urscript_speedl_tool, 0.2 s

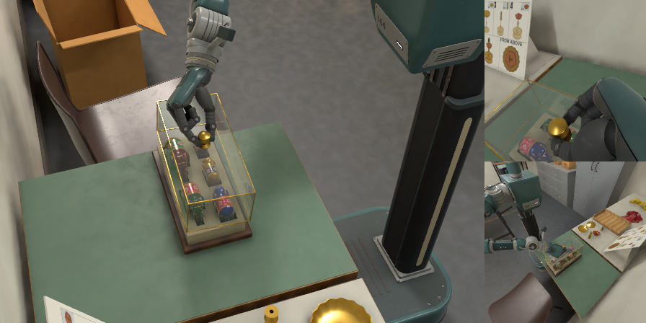R -77 908 887, 36 72 -59, -83 -4 -56, 4, tips 15 34 124, 16 60 124, 6 45 63, -10 43 56, -22 42 51. Base. Camera 1079, 0 74 67, 100 0 0

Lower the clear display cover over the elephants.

speedl(in_tool([-0.009, 0.000, 0.005, 0.02, -0.04, -0.11]), a=5)
rq_move(255)
set_thumb([0.000, 0.000, 0.000])
set_index([0.000, 0.000, 0.000])
set_middle([0.000, 0.000, 0.000])
set_ring([0.000, 0.000, 0.000])
set_little([0.000, 0.000, 0.000])
set_base([0.000, 0.000, 0.00])
